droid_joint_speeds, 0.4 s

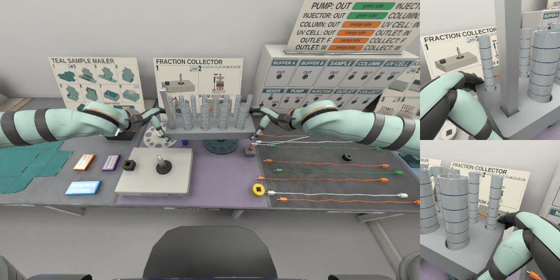R joints 64 80 -63 126 67 -37 97, 469 -135 1033, -1 65 -76, 100 7 5, 81, tips 11 -10 102, 16 99 97, 2 97 102. L joints 76 82 -78 127 59 -31 105, 468 134 1033, 0 -64 -77, -100 7 -6, 81, tips 11 16 101, 16 -93 100, 2 -91 105. Torso joints 269. Base. Head 0 46. Camera 126 -1 1390, 62 0 -79, 0 -100 0

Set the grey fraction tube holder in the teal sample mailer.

[0.00, 0.00, 0.00, 0.00, 0.00, 0.00, 0.00, 0.01, 0.000, 0.000, 0.000, 0.000, 0.000, 0.000, 0.000, 0.000, 0.000, 0.00, 0.00, 0.00, 0.00, 0.00, 0.00, 0.00, 0.00, 0.000, 0.000, 0.000, 0.000, 0.000, 0.000, 0.000, 0.000, 0.000, 0.000, -0.018, 0.315, 0.000, 0.00, 0.00]
